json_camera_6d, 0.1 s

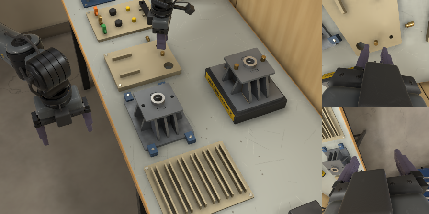R -220 57 1015, 0 63 78, -93 29 -23, 94. L 5 -220 1452, 1 63 78, 15 -77 62, 32. Base. Camera 1070, -1 -63 -78
{"right": {"position": [-0.220, 0.057, 1.015], "rotation": [0.369, 0.722, -0.585, -0.930, 0.290, -0.228], "gripper": 0.094}, "left": {"position": [0.005, -0.220, 1.452], "rotation": [-0.989, -0.109, 0.099, 0.147, -0.767, 0.624], "gripper": 0.032}, "base": [0.000, 0.000, 0.000]}

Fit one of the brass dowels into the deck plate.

{"right": {"position": [-0.220, 0.057, 1.015], "rotation": [0.369, 0.722, -0.586, -0.929, 0.290, -0.228], "gripper": 0.094}, "left": {"position": [0.005, -0.209, 1.468], "rotation": [-0.989, -0.107, 0.097, 0.144, -0.768, 0.624], "gripper": 0.032}, "base": [0.000, 0.000, 0.000]}
